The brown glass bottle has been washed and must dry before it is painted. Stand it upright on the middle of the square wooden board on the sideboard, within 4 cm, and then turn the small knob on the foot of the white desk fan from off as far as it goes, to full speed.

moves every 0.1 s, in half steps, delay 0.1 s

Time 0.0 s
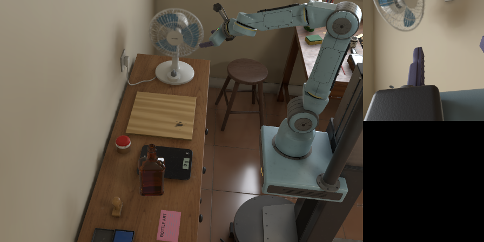C543 R541705600448558563441529424072e639651536

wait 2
R497500496
R493502493498502502500
R486504490496502503500
R481508487494504503500
R476510482493504505500
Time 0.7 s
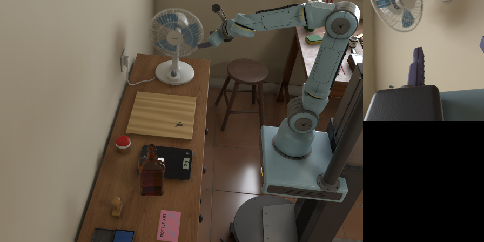C543 R539706599448558562440527425072e638651536

R471510477493506505500
R468512473491506506500
R464516470489508508500
R461520467489510508500
R458522461487510509500
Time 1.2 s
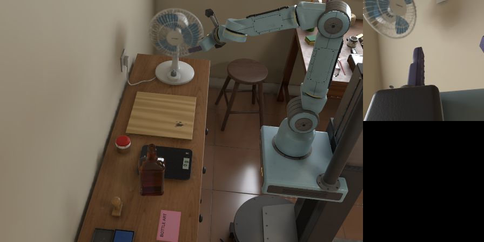C543 R529710591448560561433515428072e629651537

R455526456484510511500
R452528450482510512500
R451530448482512512500
R451534444482514512500
R452538440480514512500e451508507
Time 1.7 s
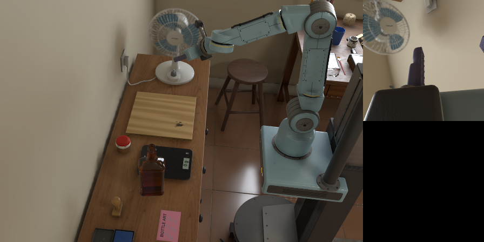C543 R518717578448564557425498434072e619652537

R453542434476516513500e449510512
R452546430472520515500e445512512
R451546424472518515500e443514511
R459546422472520513500e447514510
R465546423470522514500e447516510
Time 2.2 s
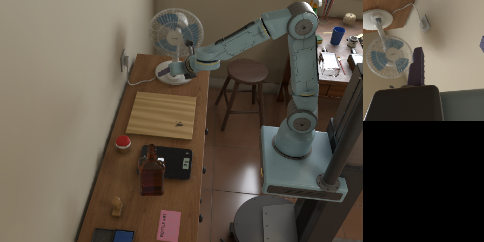C543 R505729560449570549417474451072e605654539

R466546419468522514500e447518510
R470544418468522512500e447520512
R474542417466524513500e447522512
R478542419465528511500e450524514
R483538420465528511500e450526514
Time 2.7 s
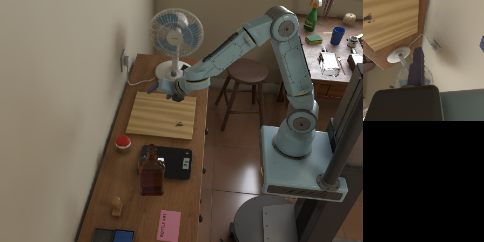C543 R497741537450578538414453482072e590660542

R487534419463528509500e452528515
R489530419463530509500e454528515
R492526424463530507500e456528515
R496522425462532505500e458530516
R499516429464532503500e461530518
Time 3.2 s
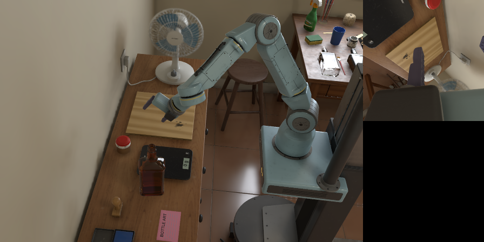C543 R494749515452585524419447525072e577667546

R499512431464532503500e461530518
R501508439466532502500e465528517
R503504442467530500500e468528516
R504502446467530498500e470528516
R503500453469530498500e472528515
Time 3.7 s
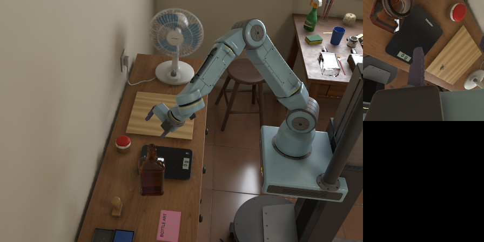C543 R494752498456589509433461563072e567675550

R504496456471528497500e474528515
R505494460473526497500e476526515
R504492467475526495500e480524512
R503492471477524494500e482522512
R503492475481520496500e484520511
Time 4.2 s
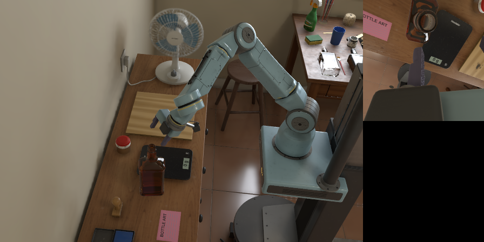C543 R496750486461592495454485587072e559683555

R503492481483518497500e488516510
R501492484485516497500e489514508
R501492485487512496500e491512506
R502496489489510496500e493510505
R503498493493508497500e495508505
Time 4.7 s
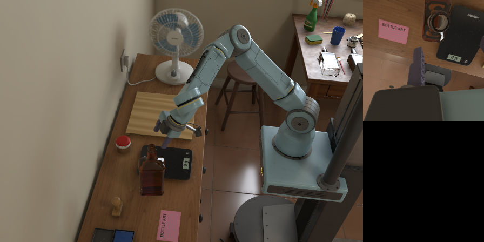C543 R496748482462592489466497594072e557687557

R501498496496504499500
hold
hold
R490516500500500500488
R480532500
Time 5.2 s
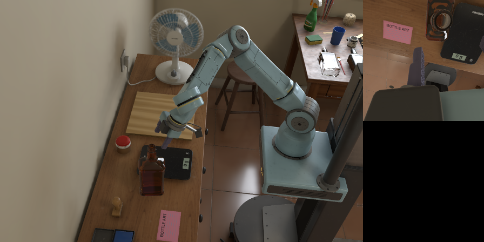C543 R496748481463592487468500595072e556688557

R471544499
R469546500502500502486
R474542501
R478534502500500500500e480528500
R482526503
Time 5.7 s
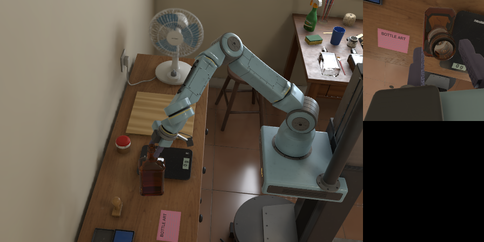C543 R489759481463592488468499595046e551694555

R484522503500500500490
R490512502
R497504505
hold
hold
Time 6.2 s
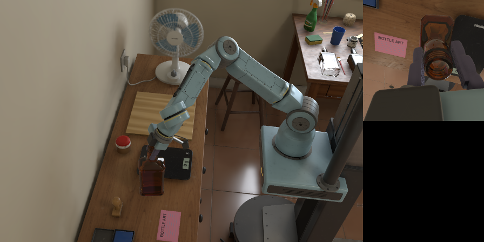C543 R486763482463592488468500595036e548698555

R500500500500500500464
hold
hold
R500500500
R500496500
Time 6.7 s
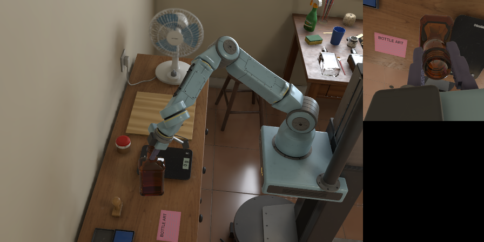C543 R486763482463592488468500595030e548698556

R500482500
R503462504
R508446511
R514440518e526472517
R514450518e522476518
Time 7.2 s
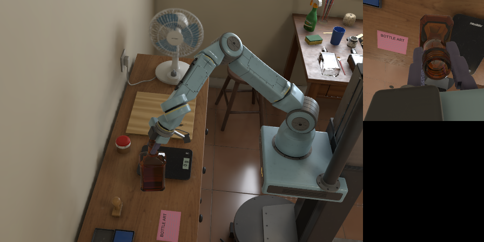C543 R488753484463592488468500595030e552693557

R512466512
R505484505
hold
R500498502
hold
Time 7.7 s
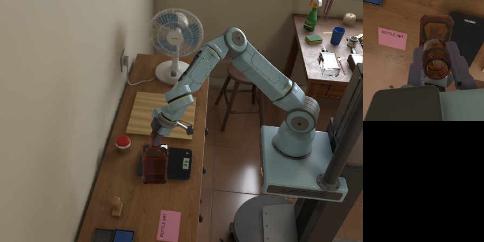C543 R489749486463592488468500595030e554691559

R501496504
R500498522500504500500
R501498547500508502500
R502496573500512502500
R503494591500514500500e533492557
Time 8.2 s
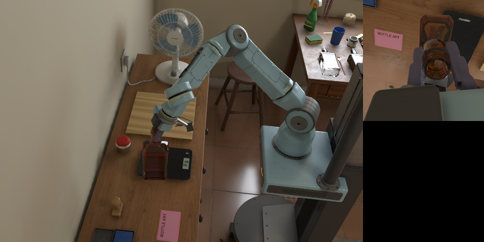C543 R489749493462592489472500596030e556690562

R503496603502516500500e536494562
R502496607502518500500
R502496607500518500500
R503496609500516500500
R501496610502516500500e541498553
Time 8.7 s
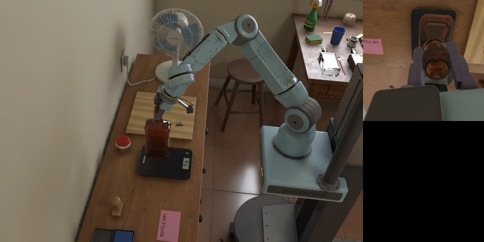C543 R489749522461592495488500599030e566687578

R502496606502518500500
R502496607500518500500
R503494609500518500500e541504545
R502496607500518500500
R501496610500518502500
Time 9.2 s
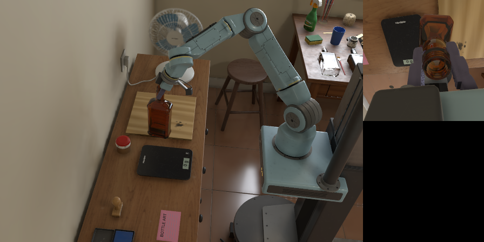C543 R490748552461592502504500600030e577687591

R502496607500516502500
R502496607502516500500e529510533
R502500607500516500500
R502506604500516500500
R504522583500514500500
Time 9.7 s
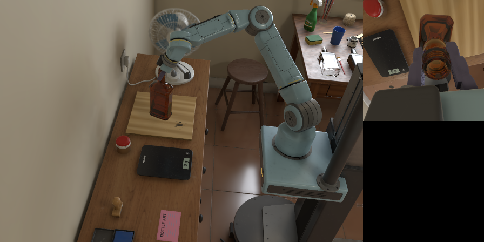C543 R490749582461592508520500598030e586690601

R501538557500512500500
R502542530e497524519
R502534510502502500500
R502524498
R500516498
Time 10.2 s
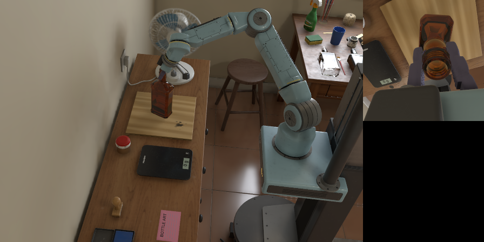C543 R490758592462592511527500596030e587695606

hold
hold
hold
R502500500500500500526
hold
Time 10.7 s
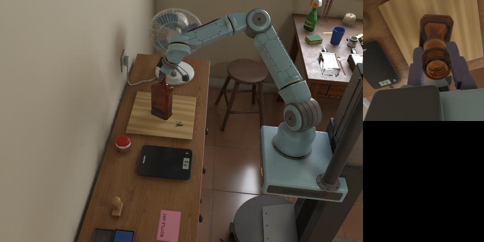C543 R490760592462592511527500596030e587696607

hold
hold
hold
hold
R497500496
R496500491
